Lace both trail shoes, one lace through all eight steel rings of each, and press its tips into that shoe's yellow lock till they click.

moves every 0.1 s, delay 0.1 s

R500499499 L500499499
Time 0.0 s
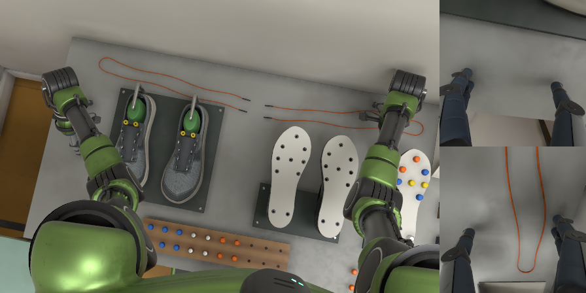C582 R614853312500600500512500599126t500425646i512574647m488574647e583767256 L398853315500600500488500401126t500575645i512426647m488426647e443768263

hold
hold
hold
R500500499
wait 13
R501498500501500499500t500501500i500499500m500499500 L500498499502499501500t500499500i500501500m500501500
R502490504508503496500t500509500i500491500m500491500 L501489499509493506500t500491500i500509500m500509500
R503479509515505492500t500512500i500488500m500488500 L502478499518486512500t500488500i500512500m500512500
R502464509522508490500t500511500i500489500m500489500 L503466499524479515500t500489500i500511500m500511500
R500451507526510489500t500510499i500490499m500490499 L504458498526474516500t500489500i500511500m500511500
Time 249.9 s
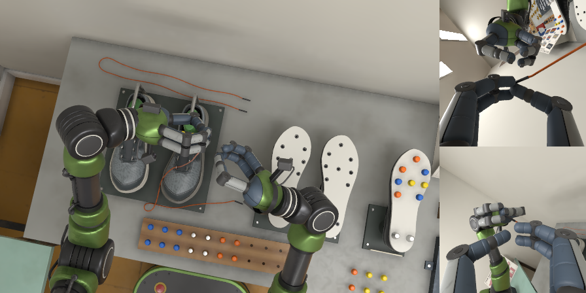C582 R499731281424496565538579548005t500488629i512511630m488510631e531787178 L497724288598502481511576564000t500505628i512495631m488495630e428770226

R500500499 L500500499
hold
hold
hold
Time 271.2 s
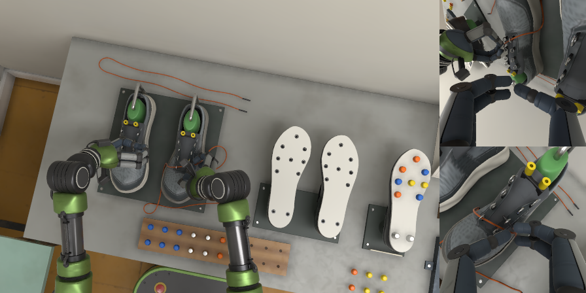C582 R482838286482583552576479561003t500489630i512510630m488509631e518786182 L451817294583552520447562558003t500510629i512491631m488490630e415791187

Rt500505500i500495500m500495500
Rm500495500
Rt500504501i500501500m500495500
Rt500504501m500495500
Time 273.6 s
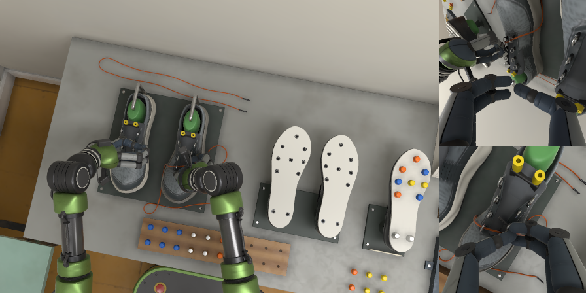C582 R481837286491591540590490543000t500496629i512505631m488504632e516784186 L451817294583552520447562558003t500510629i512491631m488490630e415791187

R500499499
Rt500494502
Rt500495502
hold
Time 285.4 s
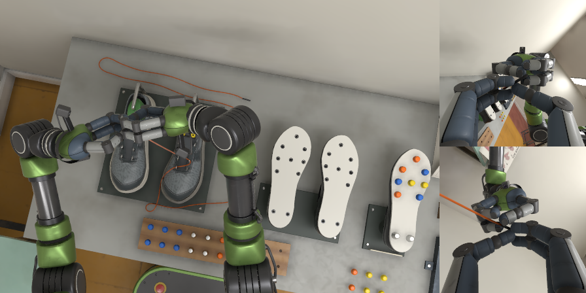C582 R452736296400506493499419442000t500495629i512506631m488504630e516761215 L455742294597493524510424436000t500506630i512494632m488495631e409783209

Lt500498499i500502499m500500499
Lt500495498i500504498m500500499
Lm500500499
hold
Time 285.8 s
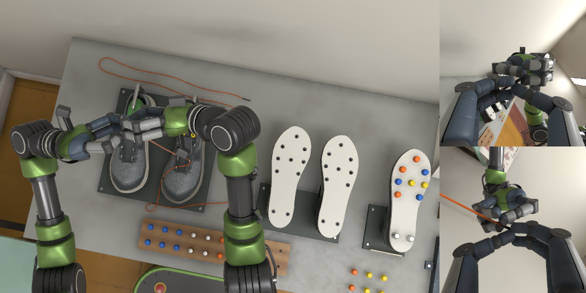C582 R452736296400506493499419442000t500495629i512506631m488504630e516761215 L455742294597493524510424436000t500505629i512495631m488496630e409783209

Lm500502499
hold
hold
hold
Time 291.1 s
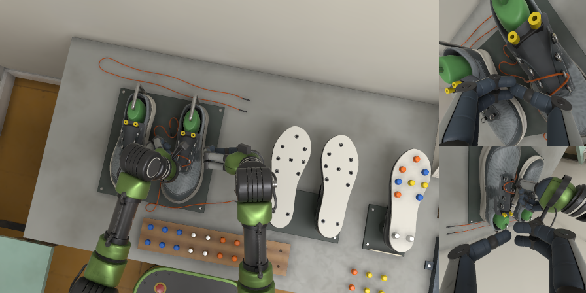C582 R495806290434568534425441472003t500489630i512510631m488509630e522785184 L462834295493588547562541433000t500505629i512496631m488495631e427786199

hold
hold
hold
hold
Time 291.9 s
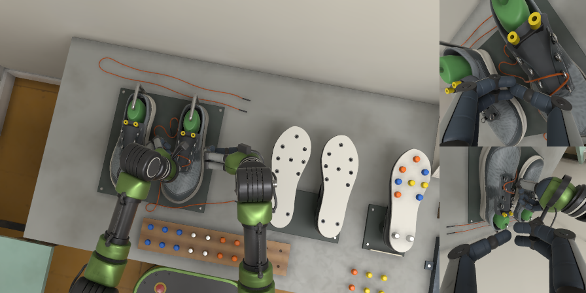C582 R496806291434567534425441472003t500489630i512510631m488509630e522785184 L462834295493588547562541433000t500505629i512496631m488495631e427786199

hold
hold
hold
hold
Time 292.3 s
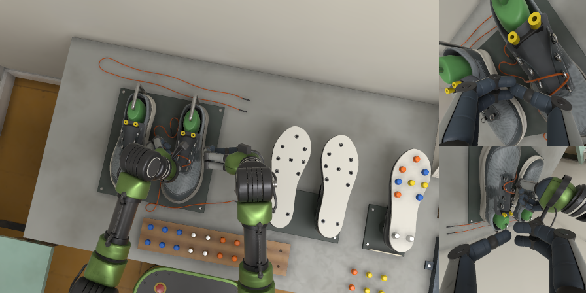C582 R495806291434567534425441472003t500489630i512510631m488509630e522785184 L462834295493588547562541433000t500505629i512496631m488495631e427786199

hold
hold
hold
hold
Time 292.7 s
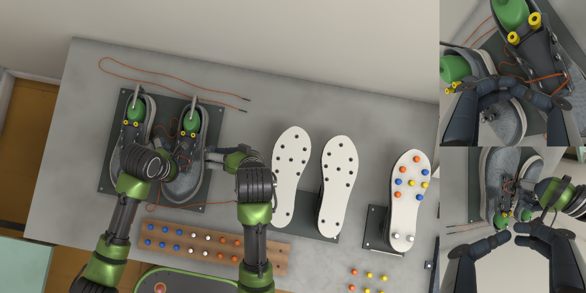C582 R496806291434567534425441472003t500489630i512510631m488509630e522785184 L462834295493588547562541433000t500505629i512496631m488495631e427786199

hold
hold
hold
hold
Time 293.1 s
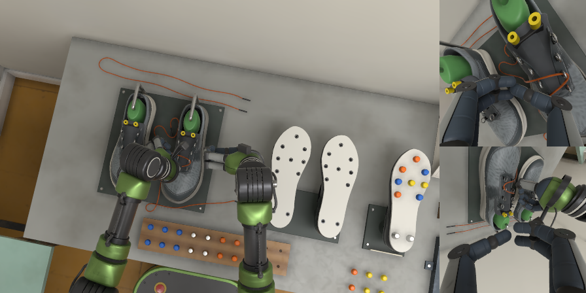C582 R495806291434567534425441472003t500489630i512510631m488509630e522785184 L462834295493588547562541433000t500505629i512496631m488495631e427786199

hold
hold
hold
hold
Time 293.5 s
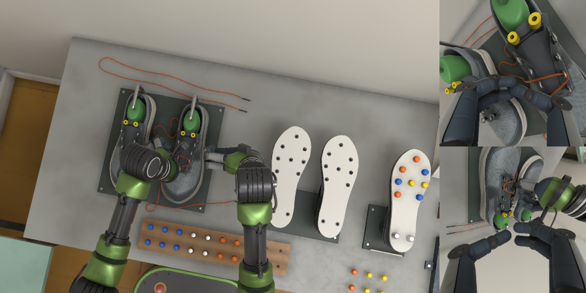C582 R495806291434567534425441472003t500489630i512510631m488509630e522785184 L462834295493588547562541433000t500505629i512496631m488495631e427786199

hold
hold
hold
hold
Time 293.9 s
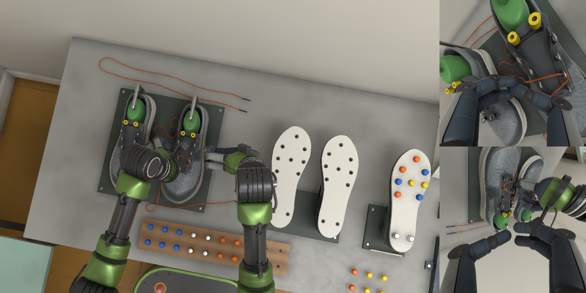C582 R496806291434567534425441472003t500489630i512510631m488509630e522785184 L462834295493588547562541433000t500505629i512496631m488495631e427786199

hold
hold
hold
hold
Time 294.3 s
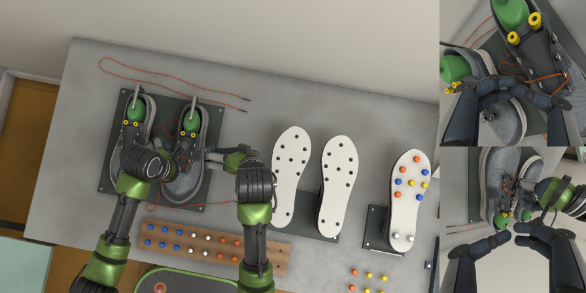C582 R496806291434567534425441472003t500489630i512510631m488509630e522785184 L462834295493588547562541433000t500505629i512496631m488495631e427786199

hold
hold
hold
hold
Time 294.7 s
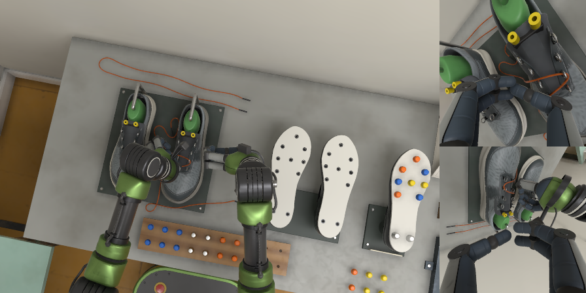C582 R496806291434567534425441472003t500489630i512510631m488509630e522785184 L462834295493588547562541433000t500505629i512496631m488495631e427786199

hold
hold
hold
hold
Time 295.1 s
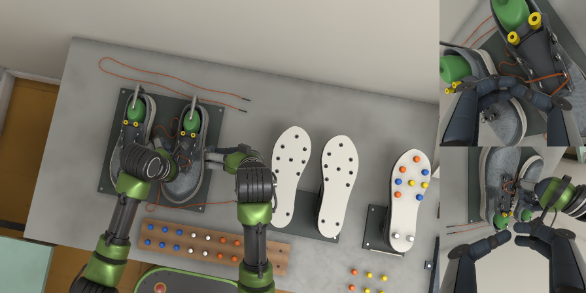C582 R495806291434567534425441472003t500489630i512510631m488509630e522785184 L462834295493588547562541433000t500505629i512496631m488495631e427786199

hold
hold
hold
hold
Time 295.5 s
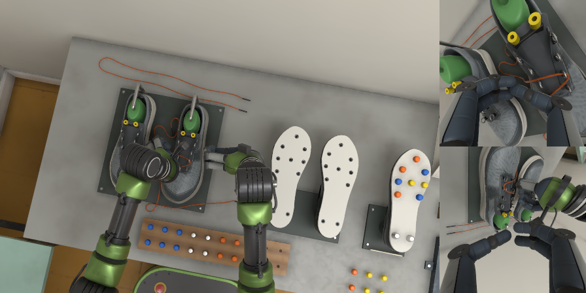C582 R496806291434567534425441472003t500489630i512510631m488509630e522785184 L462834295493588547562541433000t500505629i512496631m488495631e427786199

hold
hold
hold
hold
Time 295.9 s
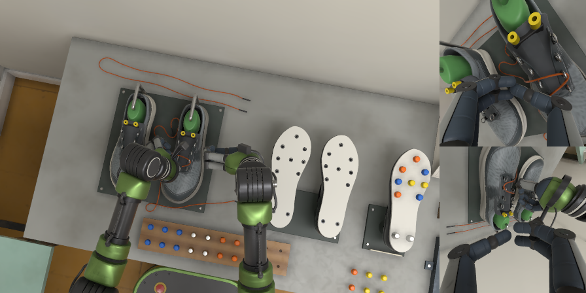C582 R496806291434567534425441472003t500489630i512510631m488509630e522785184 L462834295493588547562541433000t500505629i512496631m488495631e427786199

hold
hold
hold
hold
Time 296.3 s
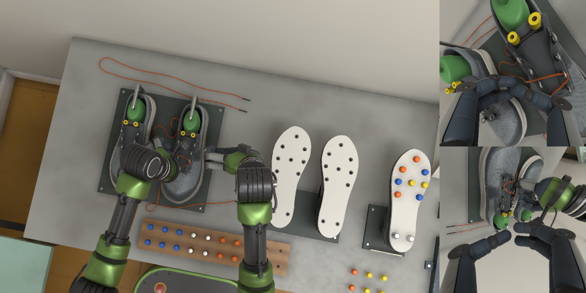C582 R495806291434567534425441472003t500489630i512510631m488509630e522785184 L462834295493588547562541433000t500505629i512496631m488495631e427786199

hold
hold
hold
hold
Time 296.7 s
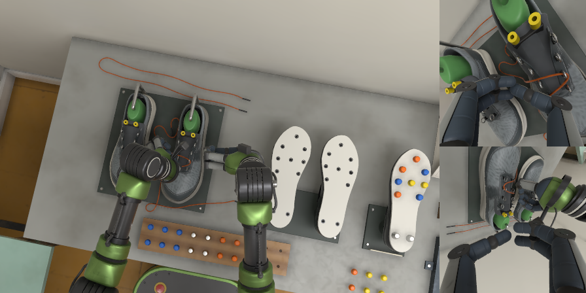C582 R495806291434567534425441472003t500489630i512510631m488509630e522785184 L462834295493588547562541433000t500505629i512496631m488495631e427786199

hold
hold
hold
hold
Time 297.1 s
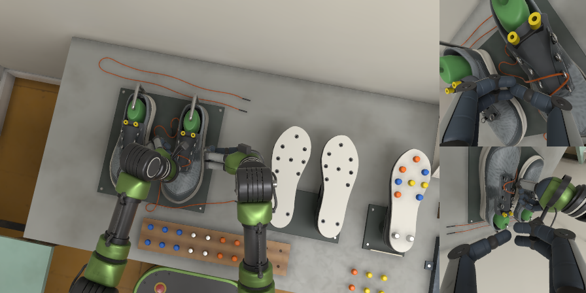C582 R496806291434567534425441472003t500489630i512510631m488509630e522785184 L462834295493588547562541433000t500505629i512496631m488495631e427786199

hold
hold
hold
hold
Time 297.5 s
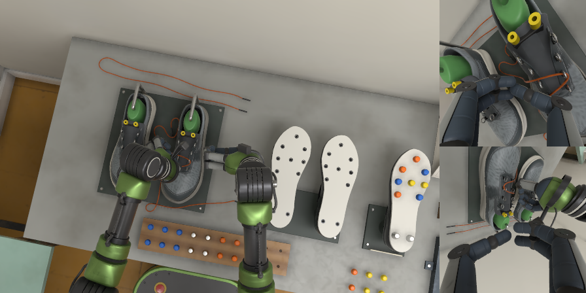C582 R496806291434567534425441472003t500489630i512510631m488509630e522785184 L462834295493588547562541433000t500505629i512496631m488495631e427786199

hold
hold
hold
hold
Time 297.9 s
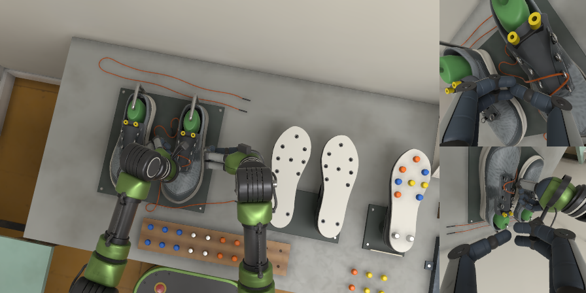C582 R495806291434567534425441472003t500489630i512510631m488509630e522785184 L462834295493588547562541433000t500505629i512496631m488495631e427786199

hold
hold
hold
hold
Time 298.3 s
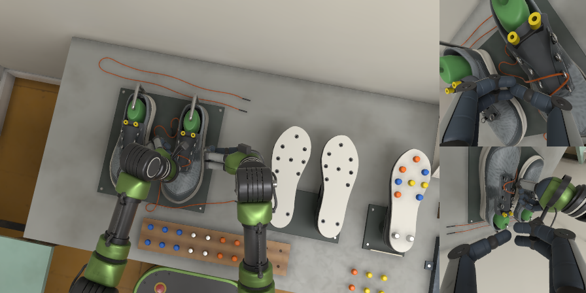C582 R496806291434567534425441472003t500489630i512510631m488509630e522785184 L462834295493588547562541433000t500505629i512496631m488495631e427786199

hold
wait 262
R499503493500499497500t500496500i500504500m500504500 L500488498
R498507487499498494500 L500476496502502500500t500502500i500498500m500499500
R497511479499497490500 L498465494507510501500t500505501i500495500m500495500
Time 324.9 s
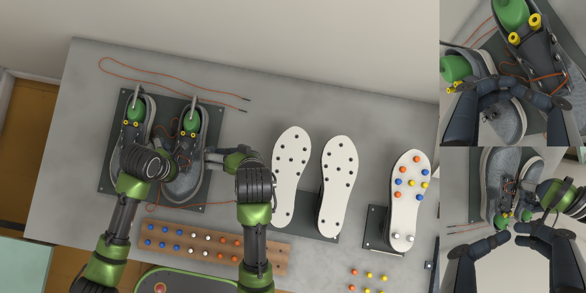C582 R495807289436569533423443471008t500487630i512512631m488512630e521785183 L462831295493588548562541433000t500505629i512496631m488495631e427786199

R497513475498496488500 L495462492513519503500t500507501i500494500m500494500
R497516470498495485500 L492468493518526504500t500506500i500495500
R498518468497495484500 L490475495521531505500m500497500
R500521468496495482500 L489482497522533505500
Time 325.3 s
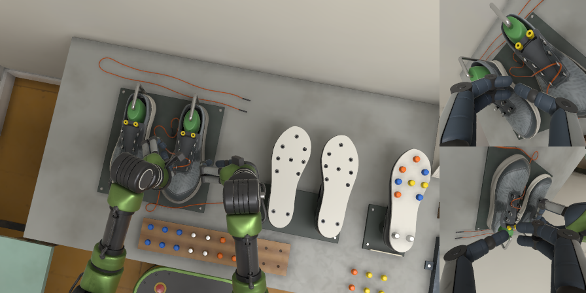C582 R495813280446580528417455468011t500485630i512513631m488513631e519788177 L461819293505577563541556428005t500512630i512490631m488490631e424789192

R504523469494495481500 L489484498523534506500
R509525473492496480500 L489485499523534505500
R514527476491497480500 L490485499523534505500
R519528480490498480500 L489485499523534505500
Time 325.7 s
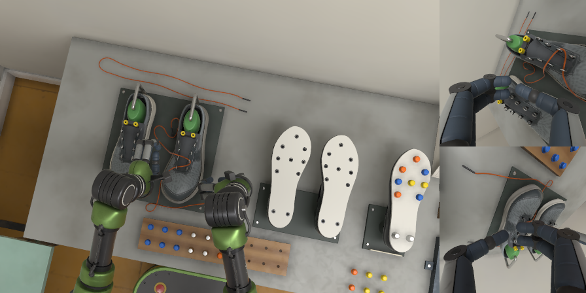C582 R498822270465592519410473467011t500485630i512513631m488513631e518789172 L457814294529560575509576436006t500512629i512489631m488489631e419792183

R521528483489499480500 L489485499523533505500
R522529485489499481500 L489485499523533505500
R520530486490499483500 L490486499523534506500
R518532489491499486500 L489488500523534507500
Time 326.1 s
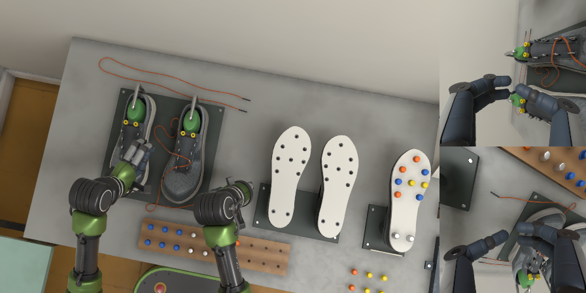C582 R506832264487599507406490467011t500485630i512513631m488513631e517789172 L454808294556542572482590461006t500512629i512489631m488489631e416793178

R514533491493500489500 L488491499523534509500
R509532494496500492500 L487496499522533512500
R505529496498500495500 L487501498521533515500
R502524497 L487505498520532517500
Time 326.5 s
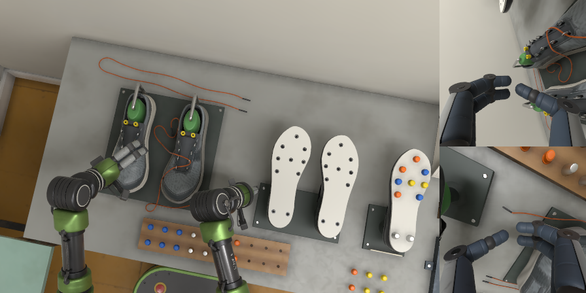C582 R510843262498600501405498467011t500485630i512513631m488513631e516789172 L450806293576535555461592496006t500512629i512489631m488489631e415793180

R501519498 L487507498520531518500
R501512499 L487509498520531519500
L488510498520530519500
L495513500519529519500
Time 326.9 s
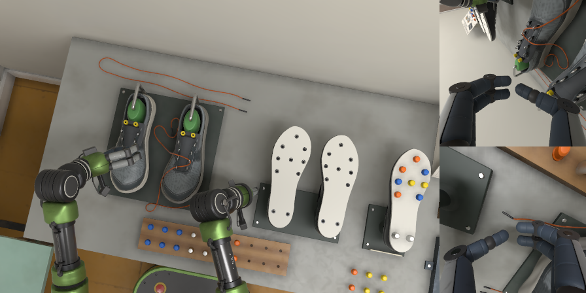C582 R510849262498600501405499467011t500485630i512513631m488513631e516789172 L446809293584542533448578534006t500512629i512489631m488489631e414792184

L504517501517526517500
L514518503512518512500
L519517503506510507500
L515511502
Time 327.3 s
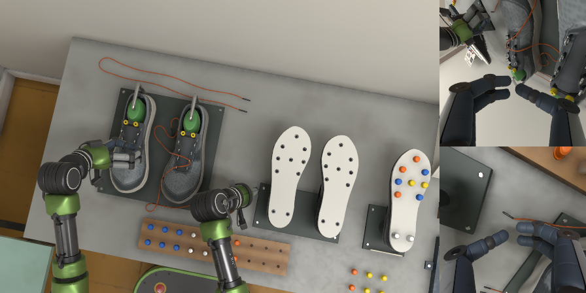C582 R510849262498600501405499467011t500485630i512513631m488513631e516789172 L449816293583552520448563557006t500512629i512489631m488489631e414791187

L509505500
hold
hold
hold
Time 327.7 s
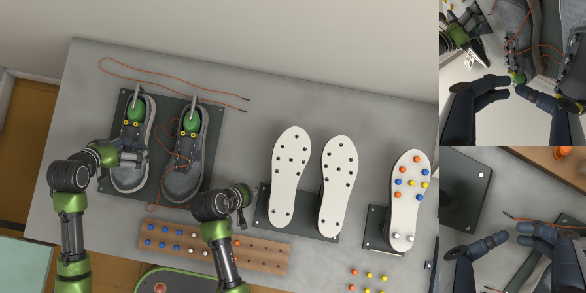C582 R510849262498600501405499467011t500485630i512513631m488513631e516789172 L451817294583552519447562558006t500512629i512489631m488489631e415791187

hold
R500500499
hold
R499500499 L500499500
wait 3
R501507498501498502500
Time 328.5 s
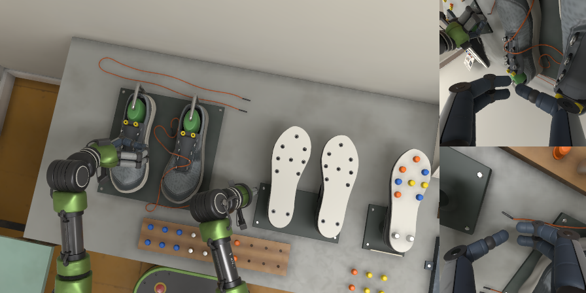C582 R510849262498600501405499467011t500485630i512513631m488513631e516789172 L451817294583552519447562558006t500512629i512489631m488489631e415791187

R501514496501497505500
R501520495501496506500
R501520496502497505500
R501518497
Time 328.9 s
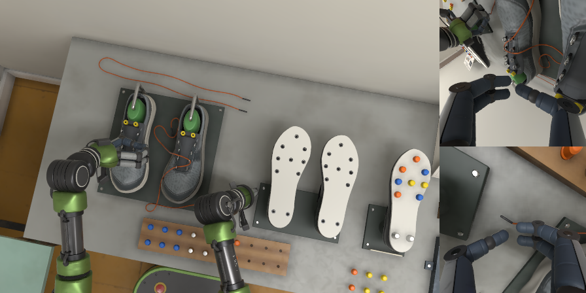C582 R510854261493600501407494464011t500485630i512513631m488513631e517790170 L451817294583552519447562558006t500512629i512489631m488489631e415791187

R500515498
R500509499
L500499499
hold
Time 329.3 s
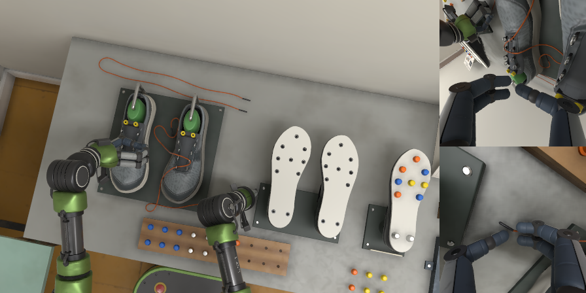C582 R510858261492600502407494463010t500486629i512513631m488513631e517790169 L451817294583552519447562558006t500512629i512489631m488489631e415791187

R500501499500500501500
hold
hold
hold
R500500498
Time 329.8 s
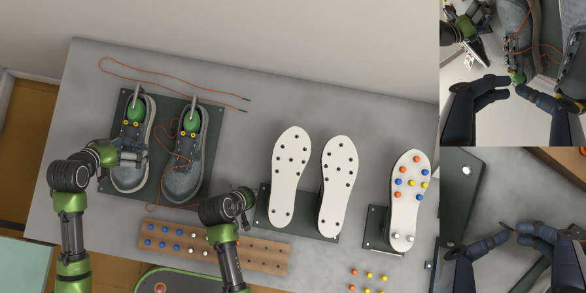C582 R510858261491600502407493463011t500486629i512513631m488513631e518790169 L451817294583552519447562558006t500512629i512489631m488489631e415791188

Rt500498501
hold
Rt500503501i500496500m500496500
Rt500504501i500495500m500495500
Rt500505500i500495500m500495500
Rt500505500i500495500m500495500
Rt500505500i500495500m500495500
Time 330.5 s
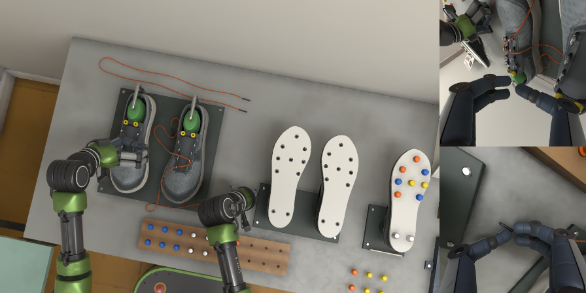C582 R510858261491600502407493463000t500491629i512508631m488508631e518790169 L451817294583552519447562558006t500512629i512489631m488489631e415791187

Rt500501500i500499500m500499500
Rt500502499i500497499m500498499
Rt500504498i500496498m500497498
Rt500504498
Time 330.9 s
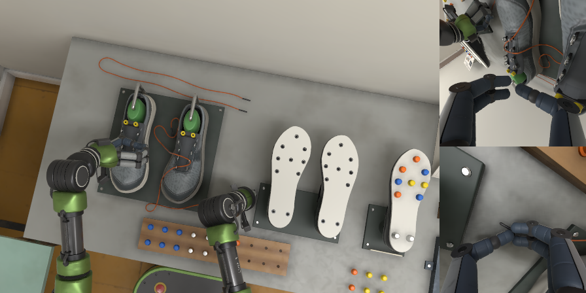C582 R510858261491600502407493463000t500494628i512505631m488505630e518790169 L451817294583552519447562558006t500512629i512489631m488489631e415791187

hold
Rm500498499
hold
hold
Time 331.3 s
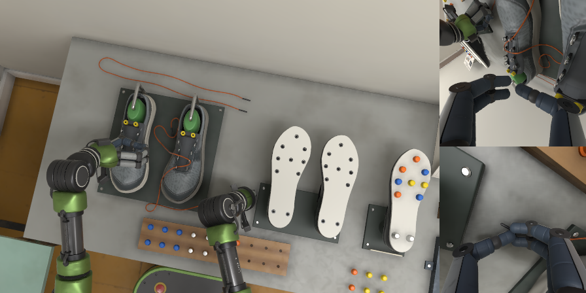C582 R510858261491600502407493463000t500495628i512505631m488504630e518790169 L451817294583552519447562558006t500512629i512489631m488489631e415791187

hold
R499490499
R497480498501499500500
R491467496503497500500
R484460492505494499500
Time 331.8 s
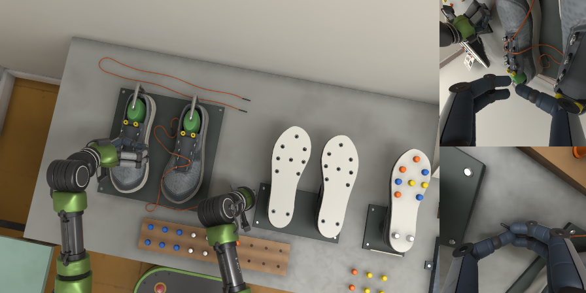C582 R509855261491600503407493463000t500495628i512505631m488504630e518791168 L451817294583552519447562558006t500512629i512489631m488489631e415791187

R474454488508490499500
R466450485511487499500
R461448484512486500500
R460447484513486500500
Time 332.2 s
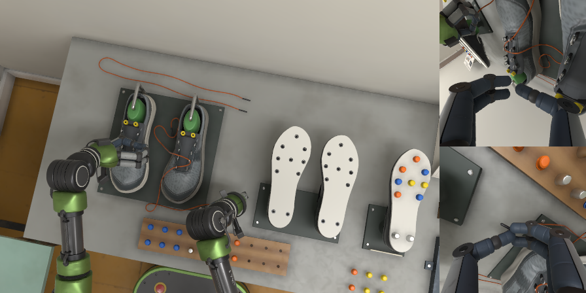C582 R500839257491599512412498452000t500495628i512505631m488504630e518792159 L451817294583552519447562558006t500512629i512489631m488489631e415791187

R460447485513486500500
R460448486512487501500
R460447489512487501500
R461446491512488502500
